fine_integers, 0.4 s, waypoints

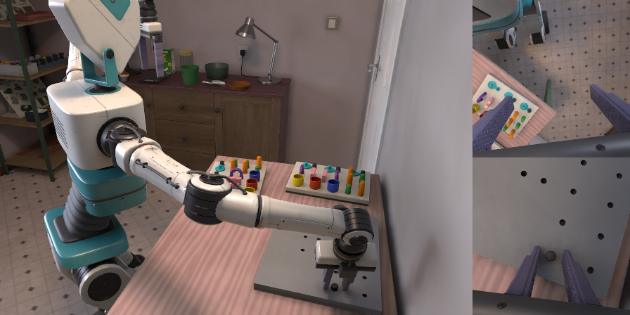R 390 -657 842, 22 27 -94, 78 -63 0, 36. L 309 208 1214, 0 0 -100, 0 100 0, 128. Camera -212 -1112 1555, 50 74 -45, 83 -56 0
39027,-65684,84181,-26636,-12721,-4717,3633,30875,20840,121363,8,-31416,47,12800

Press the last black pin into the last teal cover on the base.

39033,-65670,83675,-26656,-12726,-4730,31,30868,20854,121362,111,-31414,46,12800
